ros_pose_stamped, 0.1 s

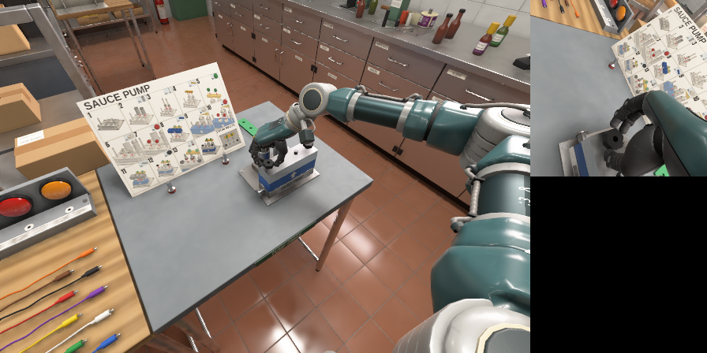R 559 -229 989, -1 3 -100, 54 84 2, 29, tips 14 24 124, 24 68 125, 6 68 124, -10 41 59, -22 40 53. Base. Head -23 49. Camera 125 -36 1471, 61 -26 -75, -39 -92 0
pose: {position: {x: 0.5593, y: -0.2286, z: 0.9894}, orientation: {x: -0.281, y: -0.960, z: -0.012, w: 0.006}}
gripper: {position: 0.0289}
thumb: {thumb_x: 0.0144, thumb_y: 0.0245, thumb_z: 0.1240}
index: {index_x: 0.0244, index_y: 0.0684, index_z: 0.1245}
middle: {middle_x: 0.0060, middle_y: 0.0683, middle_z: 0.1243}
ring: {ring_x: -0.0097, ring_y: 0.0410, ring_z: 0.0589}
little: {little_x: -0.0216, little_y: 0.0403, little_z: 0.0530}
base: {forward: 0.0000, left: 0.0000, turn_left: 0.000}
head: {pan: -0.401, tilt: 0.850}

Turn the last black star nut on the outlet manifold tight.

pose: {position: {x: 0.5600, y: -0.2288, z: 0.9876}, orientation: {x: -0.293, y: -0.956, z: -0.007, w: 0.003}}
gripper: {position: 0.0231}
thumb: {thumb_x: 0.0149, thumb_y: 0.0260, thumb_z: 0.1245}
index: {index_x: 0.0234, index_y: 0.0651, index_z: 0.1255}
middle: {middle_x: 0.0060, middle_y: 0.0654, middle_z: 0.1253}
ring: {ring_x: -0.0097, ring_y: 0.0401, ring_z: 0.0666}
little: {little_x: -0.0210, little_y: 0.0395, little_z: 0.0594}
head: {pan: -0.401, tilt: 0.849}
